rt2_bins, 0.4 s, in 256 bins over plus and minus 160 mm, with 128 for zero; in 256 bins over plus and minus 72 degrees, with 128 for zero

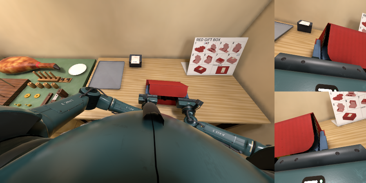R 488 -251 115, 100 1 -2, 1 -100 -2, 2. L 487 -18 117, 100 2 -4, 2 -100 1, 2. Base. Head 7 55. Camera 102 9 605, 58 7 -81, 12 -99 0

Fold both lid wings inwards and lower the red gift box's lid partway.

0 128 128 128 128 128 128 157 128 128 128 128 128 128 254 128 128 128 128 128
